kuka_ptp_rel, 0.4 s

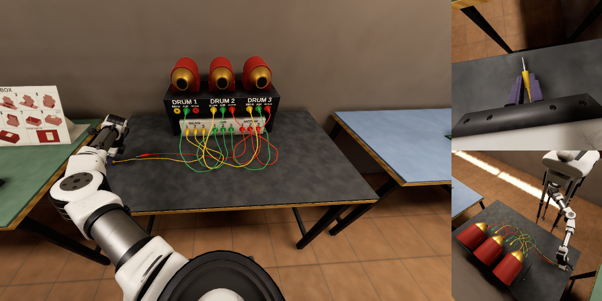R joints -59 91 102 49 -69 -80 -88, 792 499 819, -4 49 -87, 100 7 -1, 13. Torso joints 577. Base. Head -4 44. Camera 252 -5 1373, 72 -5 -69, -6 -100 0

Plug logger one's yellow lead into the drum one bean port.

PTP_REL {A1 -5.05, A2 6.34, A3 -1.27, A4 10.67, A5 -4.10, A6 0.76, A7 7.09}
GRIP(0.0)
